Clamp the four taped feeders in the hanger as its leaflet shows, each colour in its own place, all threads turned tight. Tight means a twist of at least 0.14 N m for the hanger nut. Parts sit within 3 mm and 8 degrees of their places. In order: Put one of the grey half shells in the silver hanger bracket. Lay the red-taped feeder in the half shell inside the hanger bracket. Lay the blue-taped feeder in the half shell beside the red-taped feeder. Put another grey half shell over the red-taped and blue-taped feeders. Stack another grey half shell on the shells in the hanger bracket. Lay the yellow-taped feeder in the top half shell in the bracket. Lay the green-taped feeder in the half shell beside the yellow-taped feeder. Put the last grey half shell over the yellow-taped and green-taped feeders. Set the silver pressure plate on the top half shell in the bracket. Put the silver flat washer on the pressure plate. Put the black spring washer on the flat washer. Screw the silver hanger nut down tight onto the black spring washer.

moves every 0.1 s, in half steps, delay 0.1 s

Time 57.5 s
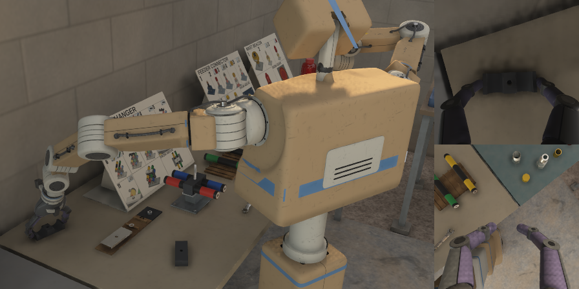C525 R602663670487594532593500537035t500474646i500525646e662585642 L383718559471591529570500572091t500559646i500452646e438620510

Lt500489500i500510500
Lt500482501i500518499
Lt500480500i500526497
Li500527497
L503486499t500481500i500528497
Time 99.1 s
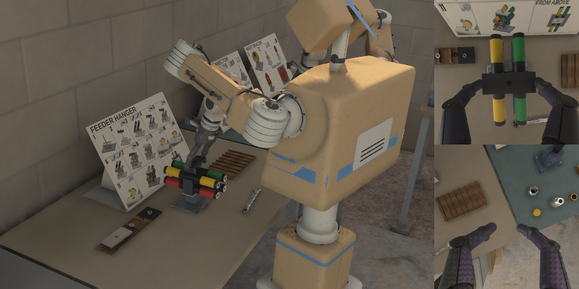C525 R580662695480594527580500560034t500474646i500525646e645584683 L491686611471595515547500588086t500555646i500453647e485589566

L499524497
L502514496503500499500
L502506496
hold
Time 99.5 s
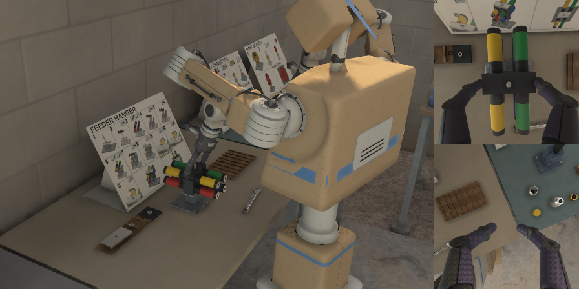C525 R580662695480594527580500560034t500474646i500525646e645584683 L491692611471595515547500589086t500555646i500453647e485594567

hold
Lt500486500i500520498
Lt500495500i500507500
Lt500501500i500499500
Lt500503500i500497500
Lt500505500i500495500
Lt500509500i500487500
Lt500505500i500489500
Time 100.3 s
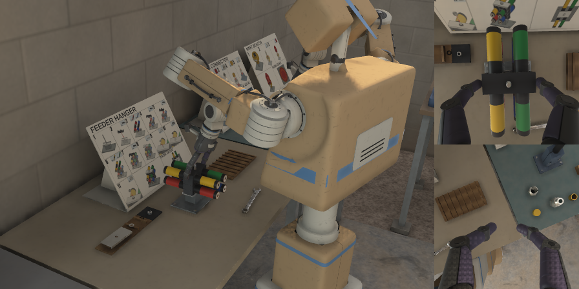C525 R580662695480594527580500560034t500474646i500525646e645584683 L491692611471595516547500589095t500560646i500449647e485594567

Lt500501500i500493500
Lt500497500
hold
L499494497
L499480497
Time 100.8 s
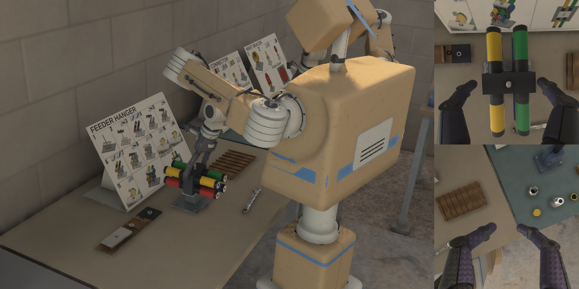C525 R580662695480594527580500560034t500474646i500525646e645584683 L491692611471595516547499589106t500562646i500440647e485594567

L498460495
L486442479
L469436460
L449450437e462458432
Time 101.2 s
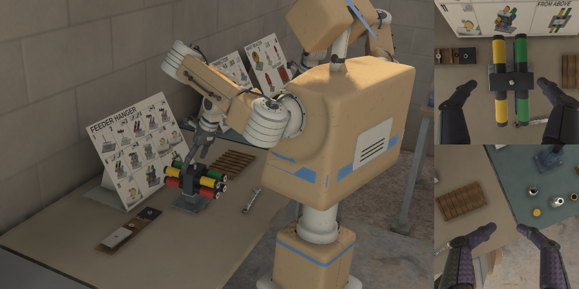C525 R580662695480594527580500560034t500474646i500525646e645584683 L489684609471595516547499588105t500561646i500440647e484589564

L435474421499502502500
L428496415
L426508414
L428518415499500502500
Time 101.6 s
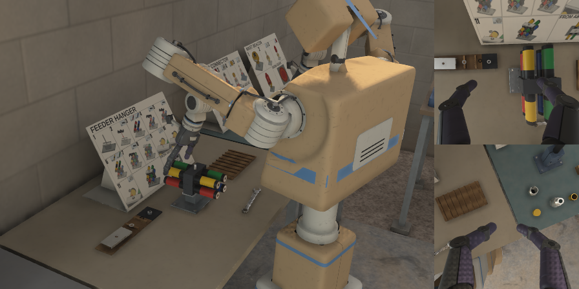C525 R580662695480594527580500560034t500474646i500525646e645584683 L475680593471594516548500588105t500561646i500440647e474583547

L432522417501502503500
L430526416e461546394
L431530419502502501500e468558388
L431534419501502503500e479562389
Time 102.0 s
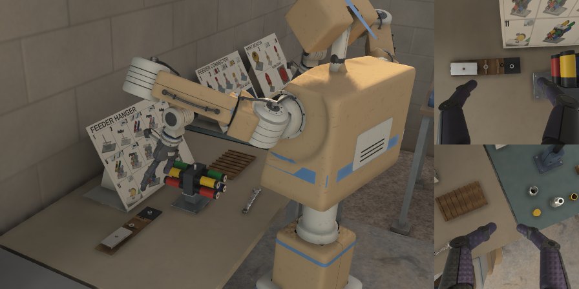C525 R580662695480594527580500560034t500474646i500525646e645584683 L461685577470594517549500587105t500561646i500440647e465589526

L431538419e492556395
L435542421e502556401
L437546424501502503500
L441552430
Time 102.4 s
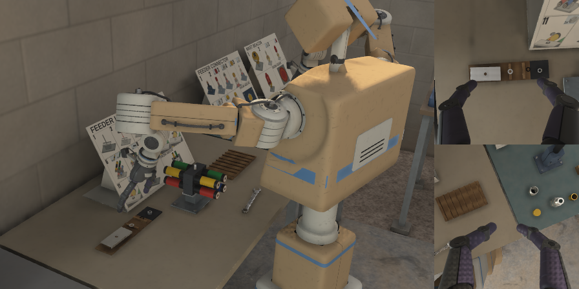C525 R580662695480594527580500560034t500474646i500525646e645584683 L446694560470594518549500587105t500561646i500440647e462601503

L450554439
L467550459
L484540479e505530489
L496520494
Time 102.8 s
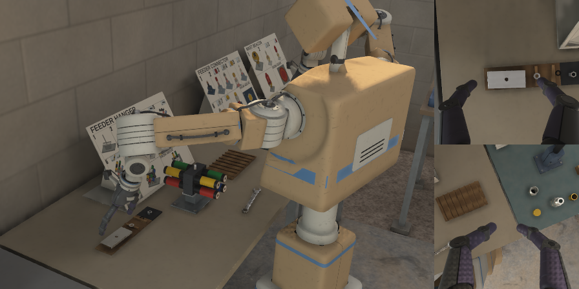C525 R580662695480594527580500560034t500474646i500525646e645584683 L437705550469593518550500587105t500561646i500440647e465609492

hold
hold
hold
L503498499
L503500499
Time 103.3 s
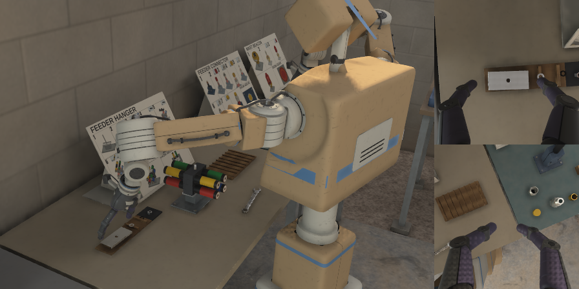C525 R580662695480594527580500560034t500474646i500525646e645584683 L436707549469593518550500587105t500561646i500440647e465611491

L503512499
L502526501
L503536499
L503538499
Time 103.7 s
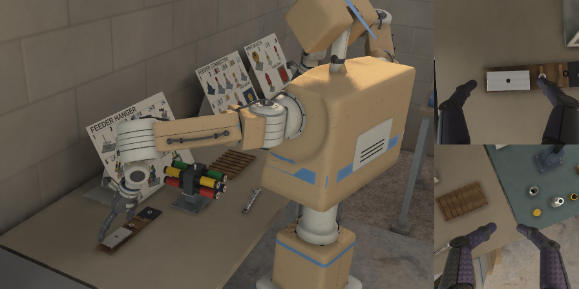C525 R580662695480594527580500560034t500474646i500525646e645584683 L436710550469593518550500587105t500561646i500440647e465613492

L504528500
L503516499
L502506501
hold
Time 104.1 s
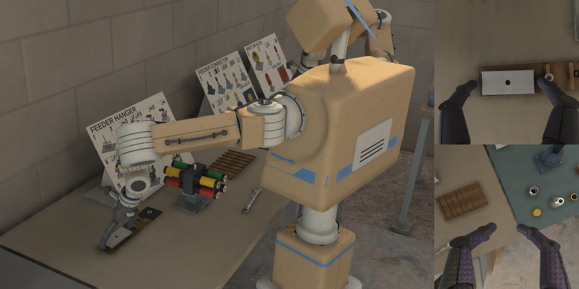C525 R580662695480594527580500560034t500474646i500525646e645584683 L437716550469593518550500587105t500561646i500440647e464616494

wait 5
L502496501
hold
hold
hold
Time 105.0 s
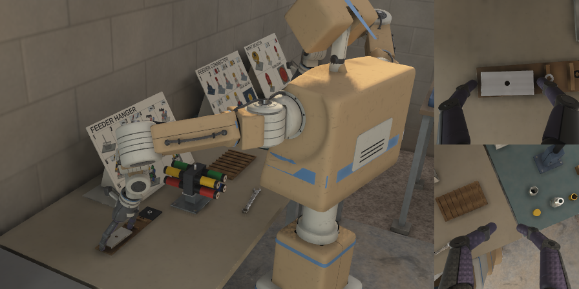C525 R580662695480594527580500560034t500474646i500525646e645584683 L437717550469593518550500587105t500561646i500440647e464616494

Lt500495500i500504500
hold
Li500504500
Lt500498500i500505500
Lt500498500
Lt500503500i500505500
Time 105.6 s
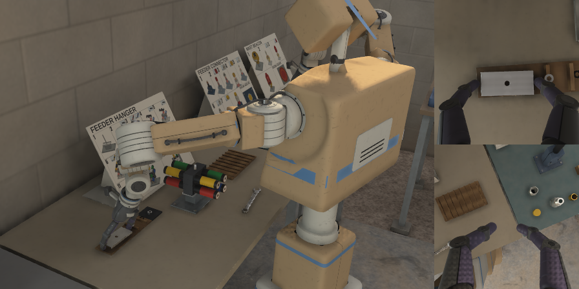C525 R580662695480594527580500560034t500474646i500525646e645584683 L437717550469593518550500587095t500556646i500445647e464616494

Li500505500
Li500505500
Li500505500
Li500505500
Li500505500
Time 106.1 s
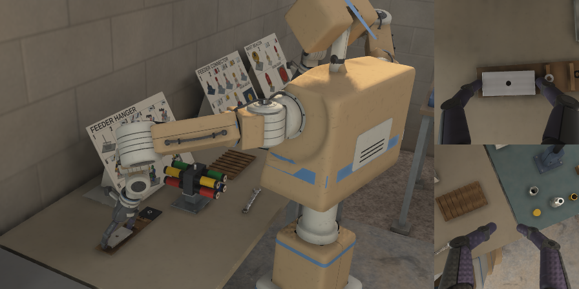C525 R580662695480594527580500560034t500474646i500525646e645584683 L437717550469593518550500587093t500559646i500450647e464616494

Li500505500
Lt500494500i500503500
Lt500489501i500508500
Lt500487501i500511500
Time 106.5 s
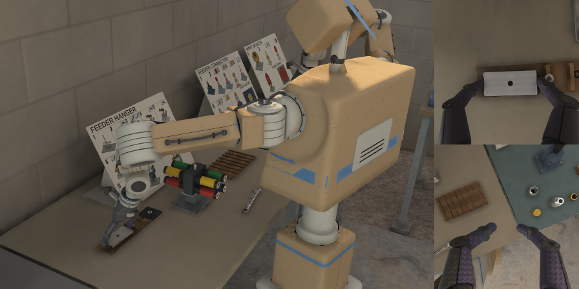C525 R580662695480594527580500560034t500474646i500525646e645584683 L437717550469593518550500587090t500560646i500454647e464616494

Lt500490501i500513500
L503488499t500490500i500515499
L503470499
L511446510i500514499
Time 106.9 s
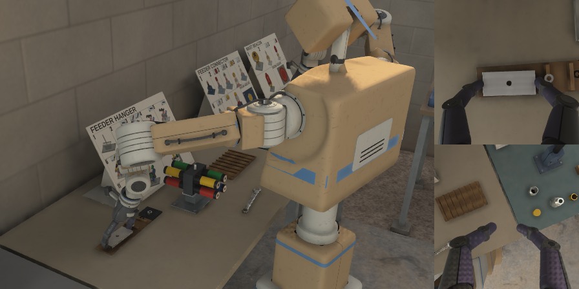C525 R580662695480594527580500560034t500474646i500525646e645584683 L437716550469593518550500587087t500556646i500453647e464615494

L524424523
L539416539
L549420554
L560426568500498500500e483458574
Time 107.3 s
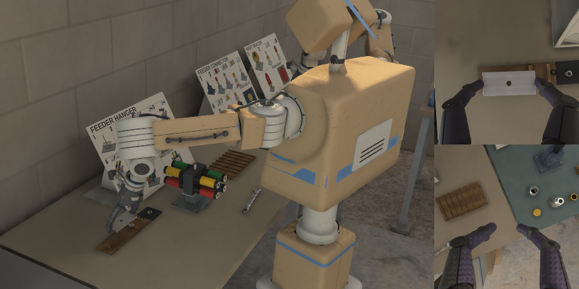C525 R580662695480594528580500560034t500474646i500525646e645584683 L441703554469593519550499587087t500556646i500453647e464610494

L566432573
L569440577
L570448575498498499500
L573452579498496499500e511446622
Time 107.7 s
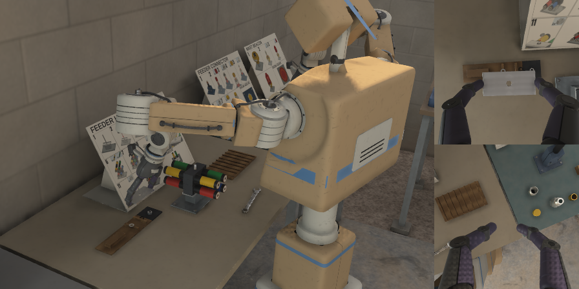C525 R580662695480594527580500560034t500474646i500525646e645584683 L453690569468593519549499587087t500556646i500453647e462602510

L575456582e526434627
L574462579500498500500e541438621
L574468579500498500500e551446613
L574474579e559454605
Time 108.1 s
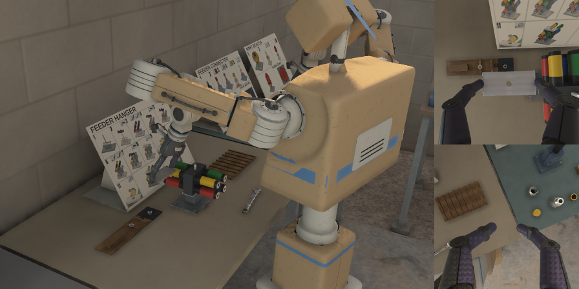C525 R580662695480594527580500560034t500474646i500525646e645584683 L468681586468593517548500588087t500556646i500453647e467590535

L574482579501498498500e563472598
L574494581e561496593
L571512578501498498500
L553526555
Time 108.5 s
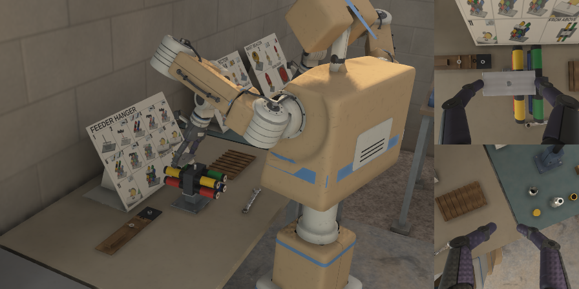C525 R580662695480594527580500560034t500474646i500525646e645584683 L484678603468593517546500589087t500556646i500453647e480584556

L530534530502500501500
L511530510
L504516500
hold
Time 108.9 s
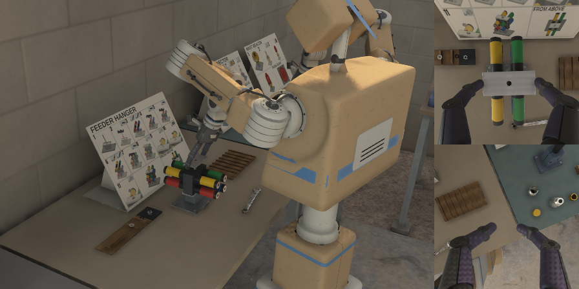C525 R580662695480594527580500560034t500474646i500525646e644584683 L491684612468593516545500589087t500556646i500453647e486590567

hold
hold
hold
hold
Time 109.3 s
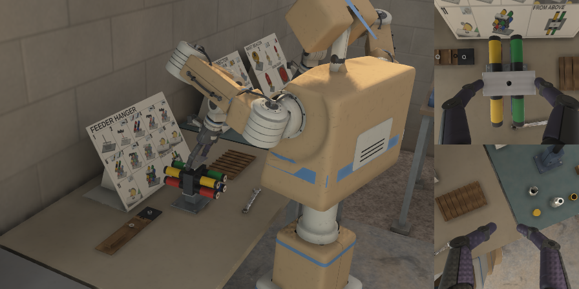C525 R580662695480594527580500560034t500474646i500525646e645584683 L492685612468593517546500589087t500556646i500453647e486590567

L498496495
hold
L498498495
hold
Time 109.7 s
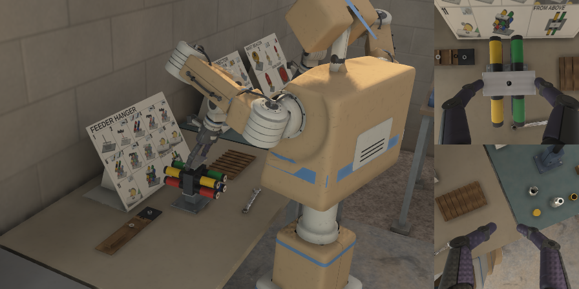C525 R580662695480594527580500560034t500474646i500525646e645584683 L491685612468593517546500589087t500556646i500453647e486590567

hold
L498498495499500497500
L497500492
L497504492
L500506496
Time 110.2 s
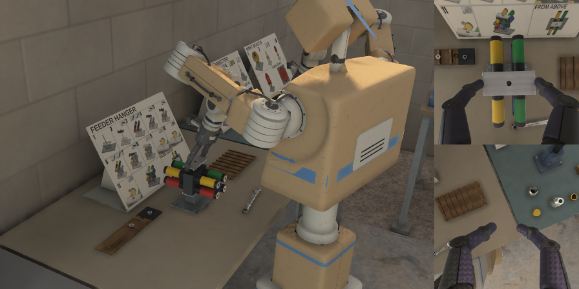C525 R580662695480594527580500560034t500474646i500525646e645584683 L491685611469594516546500589087t500556646i500453647e485590566

L501508498
L501508498
L500510496
L498510495
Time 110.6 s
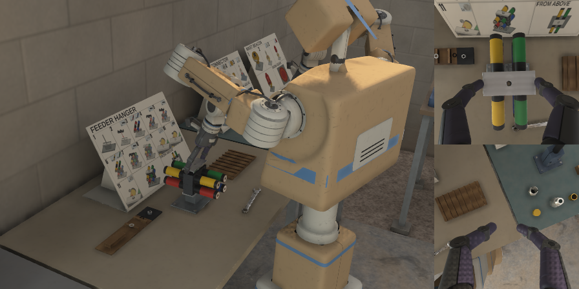C525 R580662695480594527580500560034t500474646i500525646e645584683 L491688611469594516546500589087t500556646i500453647e485592566

L499506497
L499504497
L501502498500500500500
L502500496
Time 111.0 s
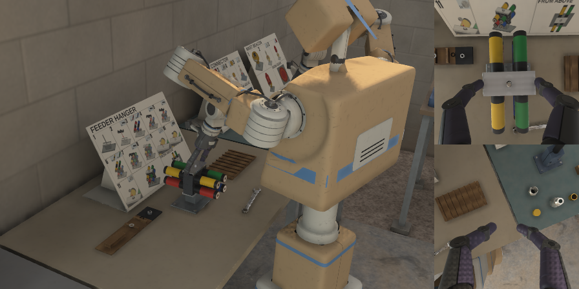C525 R580662695480594527580500560034t500474646i500525646e645584683 L491690611469594516546500589087t500556646i500453647e485593567

hold
L503498495
hold
L499498497
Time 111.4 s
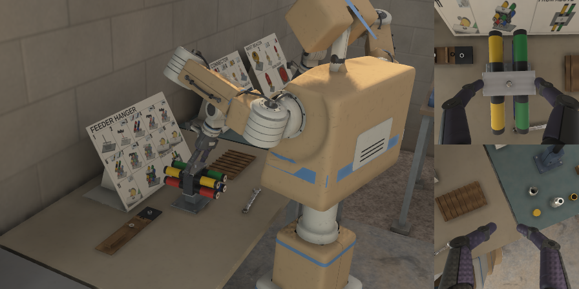C525 R580662695480594527580500560034t500474646i500525646e645584683 L491690611469594516546500589087t500556646i500453647e485594567

hold
hold
L499500497
L502500496
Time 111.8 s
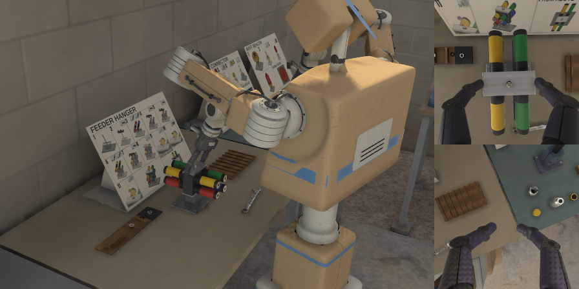C525 R580662695480594527580500560034t500474646i500525646e645584683 L491690611469594516546500589087t500556646i500453647e485594567

L502500496
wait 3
Lt500495501i500507500
Lt500501500i500500501
Lt500502500i500498500
Lt500504500i500496500
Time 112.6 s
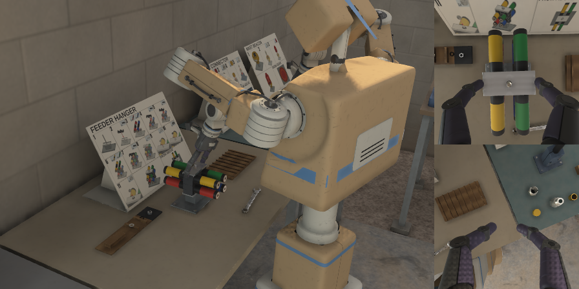C525 R580662695480594527580500560034t500474646i500525646e645584683 L491691611469594516546500589090t500557646i500452647e485594567

Lt500509500i500488500
Lt500506500i500488500
Lt500501500i500491499
Lt500497500i500497499
